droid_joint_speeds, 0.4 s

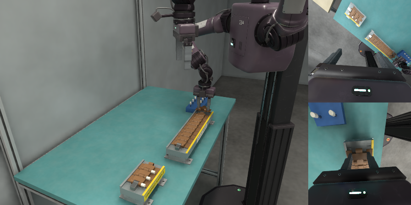R joints 70 47 -115 133 -68 -37 115, 220 -155 98, 0 1 -100, -84 55 0, 43. L joints -20 141 38 108 -79 46 139, 438 266 481, 0 0 -100, 0 -100 0, 110. Torso joints 887. Base. Camera 615 1037 684, -9 -91 -41, -99 11 -3

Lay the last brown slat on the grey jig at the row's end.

[0.00, 0.01, 0.00, -0.01, 0.02, 0.00, -0.03, 0.73, 0.00, 0.00, 0.00, 0.00, 0.00, 0.00, 0.00, 0.00, 0.000, 0.000, 0.000, 0.000]
